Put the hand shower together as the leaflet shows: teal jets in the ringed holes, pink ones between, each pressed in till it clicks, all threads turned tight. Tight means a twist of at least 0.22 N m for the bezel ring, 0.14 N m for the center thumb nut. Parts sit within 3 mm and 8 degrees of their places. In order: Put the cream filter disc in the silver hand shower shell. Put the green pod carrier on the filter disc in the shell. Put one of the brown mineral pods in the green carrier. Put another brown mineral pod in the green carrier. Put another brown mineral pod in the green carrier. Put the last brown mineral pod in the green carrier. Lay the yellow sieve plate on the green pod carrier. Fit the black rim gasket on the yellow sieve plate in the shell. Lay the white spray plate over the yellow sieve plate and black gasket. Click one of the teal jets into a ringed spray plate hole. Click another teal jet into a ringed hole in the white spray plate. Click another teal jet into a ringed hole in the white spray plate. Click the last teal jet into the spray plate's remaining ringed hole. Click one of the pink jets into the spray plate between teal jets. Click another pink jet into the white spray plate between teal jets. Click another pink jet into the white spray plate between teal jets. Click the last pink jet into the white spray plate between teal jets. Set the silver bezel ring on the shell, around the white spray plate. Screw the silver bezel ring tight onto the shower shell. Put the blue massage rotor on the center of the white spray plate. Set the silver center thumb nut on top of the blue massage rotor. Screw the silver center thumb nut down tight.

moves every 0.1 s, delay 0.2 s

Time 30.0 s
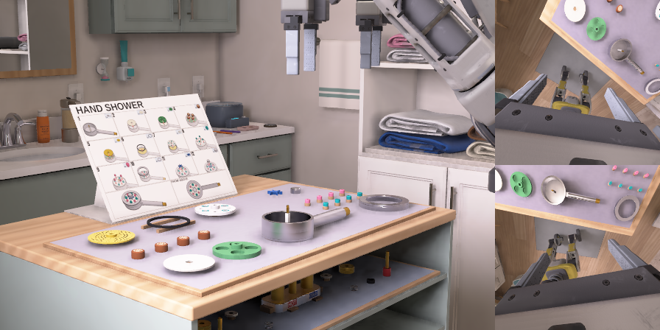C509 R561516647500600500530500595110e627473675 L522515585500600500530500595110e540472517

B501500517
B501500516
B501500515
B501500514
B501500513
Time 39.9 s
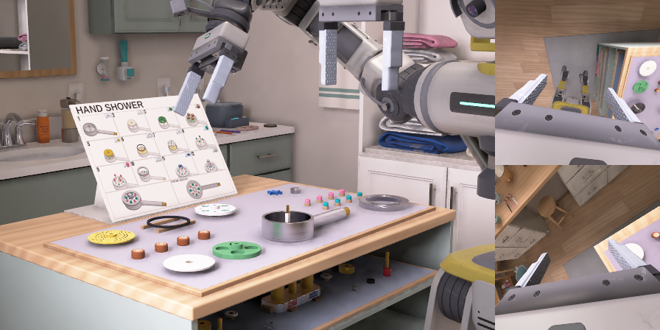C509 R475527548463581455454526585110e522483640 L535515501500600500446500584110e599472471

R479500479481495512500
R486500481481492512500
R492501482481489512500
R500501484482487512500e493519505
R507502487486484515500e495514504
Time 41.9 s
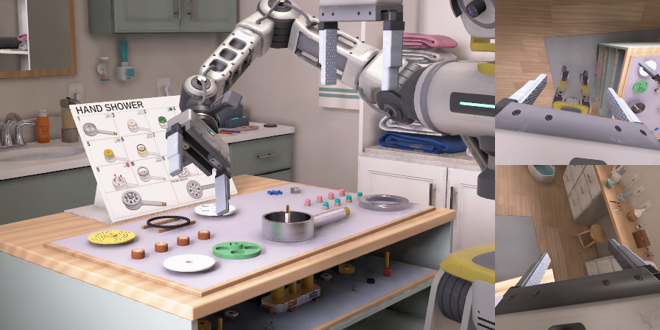C509 R480560540507564423449436442110e513492636 L535515501500600500446500584110e599472471

R497528538520480513500e500495494
R494524539520481512500e499496494
R493521539519483510500e500496494
R492517537517484508500e500496494
R491513534516486507500e500497495
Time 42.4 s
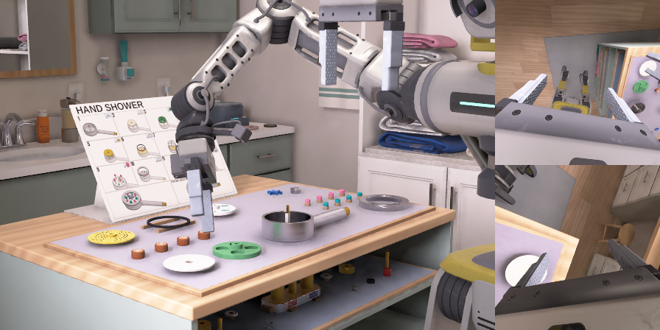C509 R480577561510589456495457410110e513490633 L535515501500600500446500584110e599472471

R491510532515487507500e499498496
R492507529514489506500e500497496
R492505525512491505500e500497496
R492503520510493504500e500498497
R494502516508494502500e499499498
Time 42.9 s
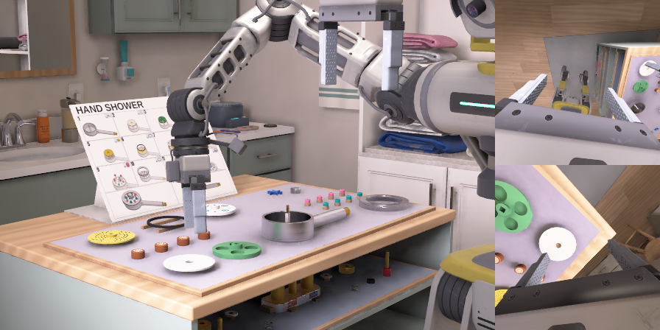C509 R475584579504599486524485404110e513489631 L535515501500600500446500584110e599472471

R496501512506496502500e499499498
R497501508504498501500
R499500504502499501500
hold
hold
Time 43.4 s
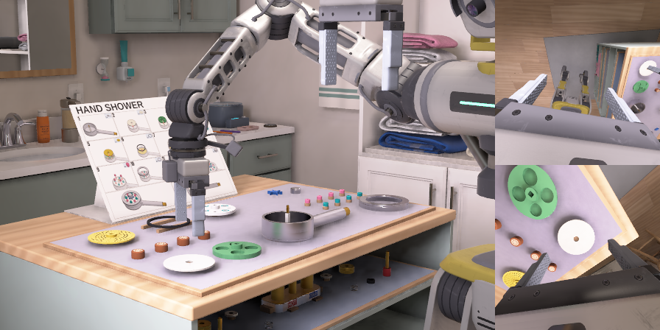C509 R472585587500600500533499406110e512488630 L535515501500600500446500584110e599472471

hold
R500505500
R500511500500500499500
R499519500
R499524499
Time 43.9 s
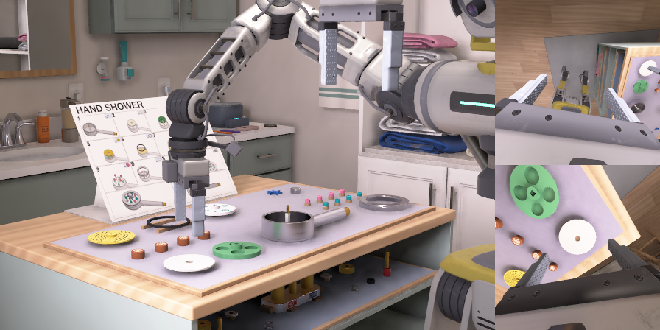C509 R472585587500600500534500406110e512488629 L535515501500600500446500584110e599472471

R500522500
R500514500
R500507500
hold
hold
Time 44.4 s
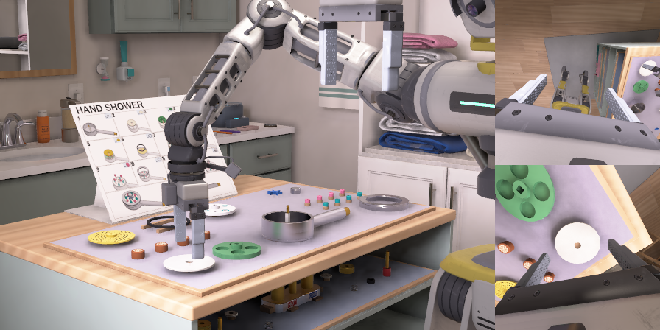C509 R472596587501600500534500406110e508493626 L535515501500600500446500584110e599472471

hold
R500503500
R500507500
R500510500
R500511500
R500509500
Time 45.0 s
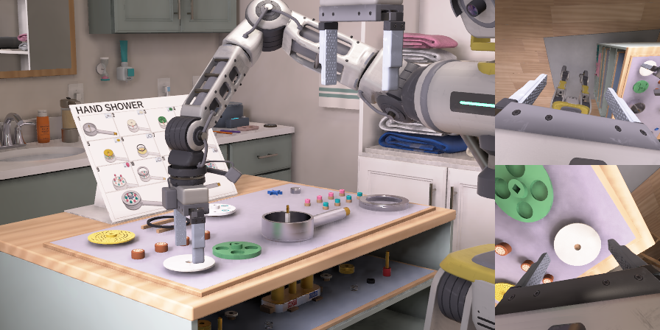C509 R472598587501600500534500406110e508494626 L535515501500600500446500584110e599472471

R500506500
R500504500
hold
hold
R500499500500500500479
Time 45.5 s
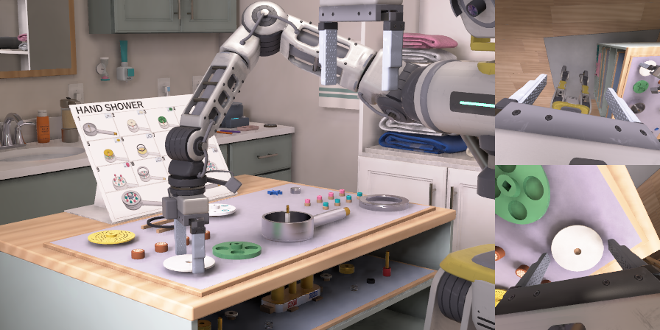C509 R472602587501600500534500406110e506496624 L535515501500600500446500584110e599472471

hold
R500500500
hold
hold
R500500500500500500493
R500500500500500500504
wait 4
R500494500
R501485502
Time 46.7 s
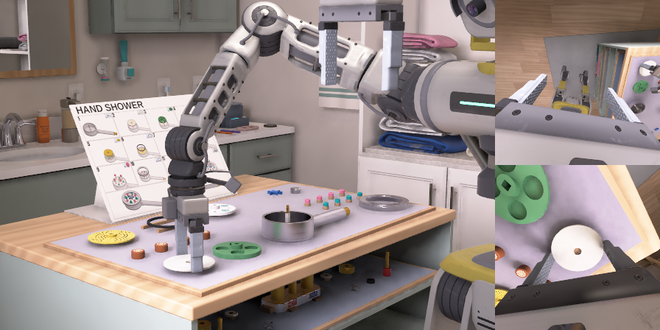C509 R472602587500600500534500406093e506496624 L535515501500600500446500584110e599472471

R507474508
R514467515
R522469524
R529476532500500500500
R533484536
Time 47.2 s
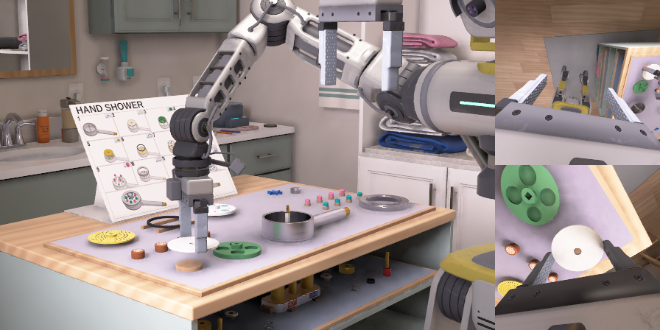C509 R474592590500600500534500406093e512490631 L535515501500600500446500584110e599472471

R534490538
R535495538
R536498539
R536499539
R535500540
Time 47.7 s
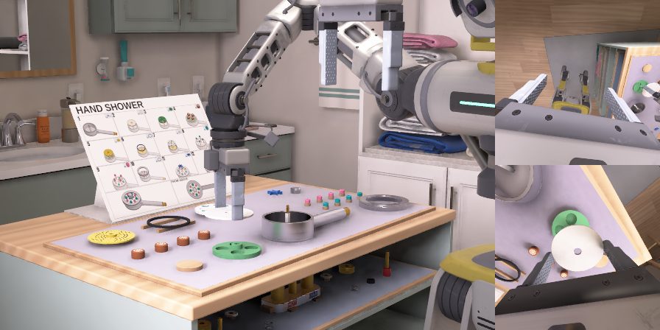C509 R491583609500600499534499406093e531483650 L535515501500600500446500584110e599472471

R535501540
R535501539
R533501537
R530502533
R521504524
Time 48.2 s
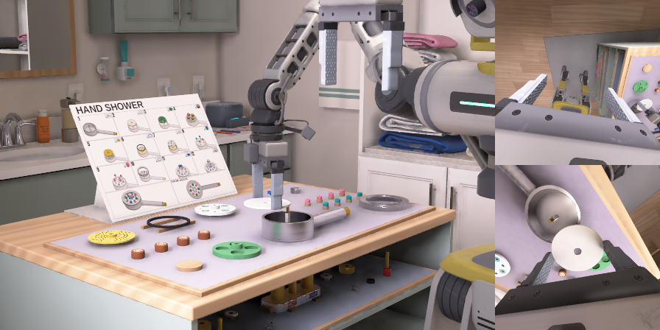C509 R510583630500600499534499406093e552475656 L535515501500600500446500584110e599472471

R512505514
R505504506
hold
hold
hold
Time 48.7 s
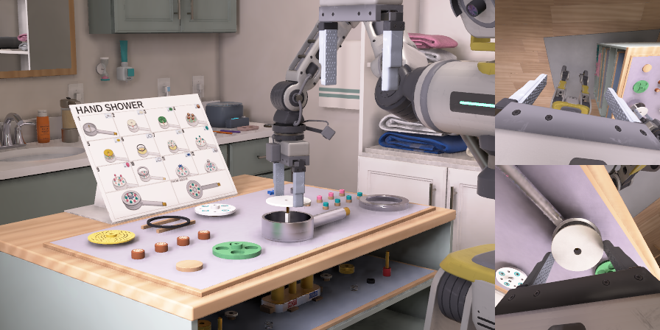C509 R520585641500600500534500406093e561473657 L535515501500600500446500584110e599472471

R499505501
R499511501
R499515501
R500515500
R500513500
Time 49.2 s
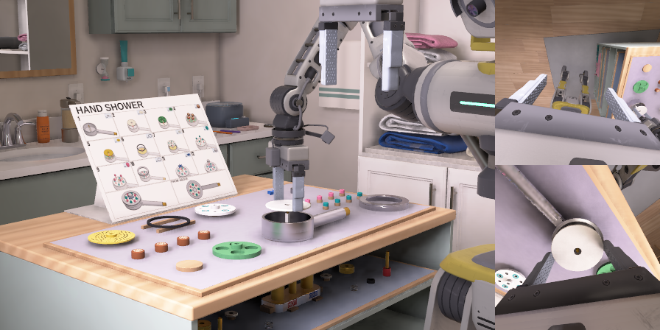C509 R519588642500600500534500406093e559474657 L535515501500600500446500584110e599472471

R500510499
R500506500
hold
hold
hold
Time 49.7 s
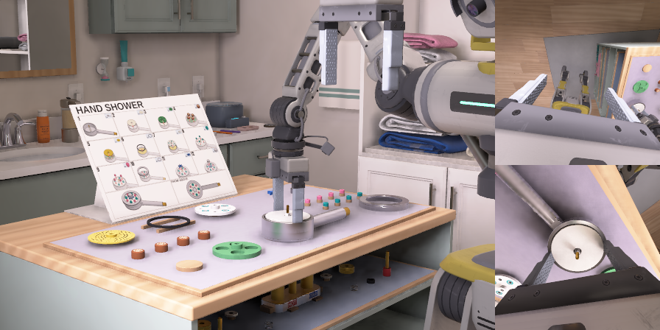C509 R520593642500600500534500406093e553477658 L535515500500600500446500584110e599472471

R500501500500500500513
hold
hold
hold
hold
hold
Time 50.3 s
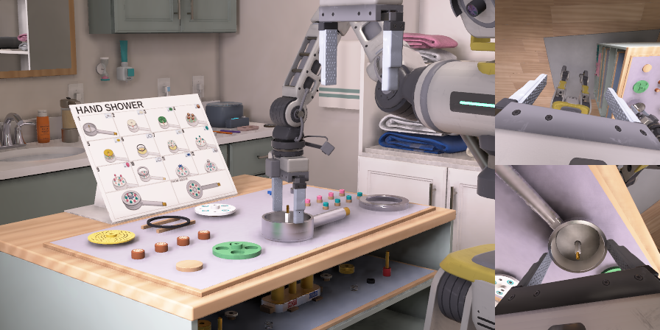C509 R519593642500600500534500406106e553477658 L535515501500600500446500584110e599472471

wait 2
R499496499500500500494
R497490496500500500475
R487487486
R477489474500500500489
R470494467
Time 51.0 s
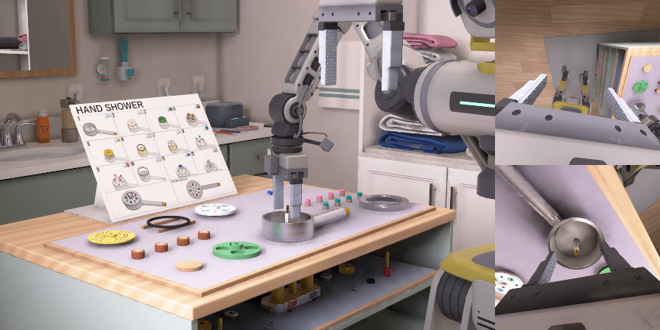C509 R518591640500600500534500406081e554476657 L535515501500600500446500584110e599472471

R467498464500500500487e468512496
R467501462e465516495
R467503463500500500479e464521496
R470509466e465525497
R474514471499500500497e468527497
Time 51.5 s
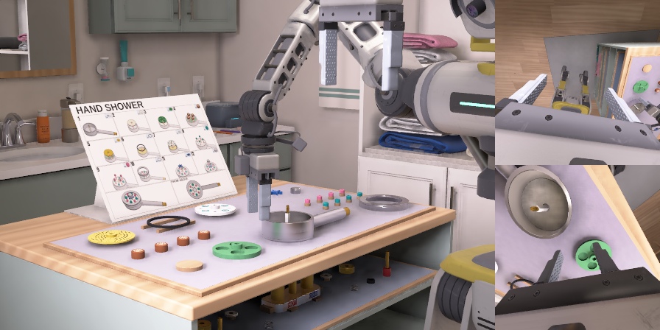C509 R502589622500600501534500406042e541481655 L535515501500600500446500584110e599472471

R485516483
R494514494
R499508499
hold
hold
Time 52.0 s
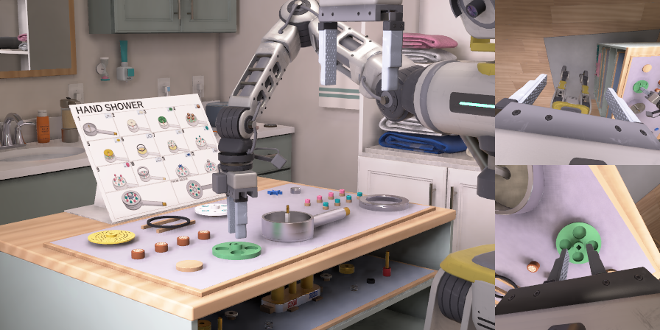C509 R493596612501600500533500406033e527492654 L535515501500600500446500584110e599472471

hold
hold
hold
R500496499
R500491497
